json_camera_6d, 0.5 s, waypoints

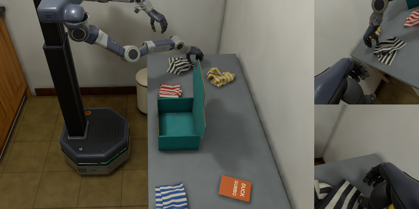R 234 -284 2037, 16 65 74, 84 -49 25, 33, tips 15 23 124, 21 71 125, 4 71 125, -13 72 121, -28 74 110. L 10 -489 2111, 13 76 63, -87 -22 44, 43, tips 15 -18 124, 21 -75 125, 4 -76 126, -13 -76 122, -28 -78 109. Base. Camera 2044, 0 -72 -69
{"right": {"position": [0.234, -0.284, 2.037], "rotation": [-0.521, -0.585, 0.622, 0.839, -0.486, 0.246], "gripper": 0.033, "thumb": [0.015, 0.023, 0.124], "index": [0.021, 0.071, 0.125], "middle": [0.004, 0.071, 0.125], "ring": [-0.013, 0.072, 0.121], "little": [-0.028, 0.074, 0.110]}, "left": {"position": [0.010, -0.489, 2.111], "rotation": [-0.478, 0.607, -0.635, -0.869, -0.223, 0.441], "gripper": 0.043, "thumb": [0.015, -0.018, 0.124], "index": [0.021, -0.075, 0.125], "middle": [0.004, -0.076, 0.126], "ring": [-0.013, -0.076, 0.122], "little": [-0.028, -0.078, 0.109]}, "base": [0.000, 0.000, 0.000]}

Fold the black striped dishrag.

{"right": {"position": [0.229, -0.300, 2.018], "rotation": [-0.446, -0.617, 0.648, 0.884, -0.414, 0.215], "gripper": 0.041, "thumb": [0.015, 0.019, 0.124], "index": [0.021, 0.074, 0.125], "middle": [0.004, 0.074, 0.125], "ring": [-0.013, 0.075, 0.121], "little": [-0.028, 0.077, 0.110]}, "left": {"position": [0.010, -0.489, 2.111], "rotation": [-0.478, 0.607, -0.635, -0.869, -0.223, 0.441], "gripper": 0.042, "thumb": [0.015, -0.018, 0.124], "index": [0.021, -0.075, 0.125], "middle": [0.004, -0.075, 0.125], "ring": [-0.013, -0.076, 0.122], "little": [-0.028, -0.078, 0.109]}, "base": [0.000, 0.000, 0.000]}
